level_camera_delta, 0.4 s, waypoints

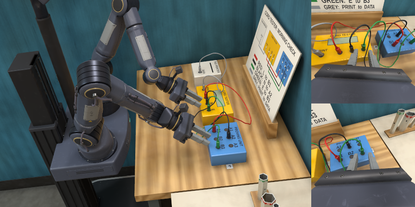R 67 903 922, 81 56 -17, -21 0 -98, 30. L 60 903 1148, 80 57 -18, -21 0 -98, 30. Camera 1003, -8 61 79, 99 13 0

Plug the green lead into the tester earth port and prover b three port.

R459451456500513501500 L457451548500493500500
